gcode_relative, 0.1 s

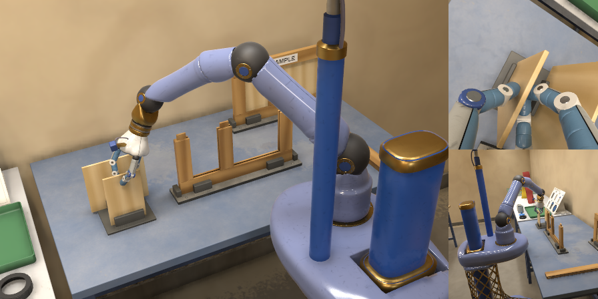R 433 494 156, -2 46 -89, 100 0 -2, 3, tips 0 -13 146, 6 5 146, -7 5 145. Base. Camera -905 756 1106, 77 -33 -55, -43 -90 -5

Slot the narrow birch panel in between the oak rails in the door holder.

G91 G1 X0.0 Y0.1 Z3.8 A0.0 B0.0 C0.0 S0.0
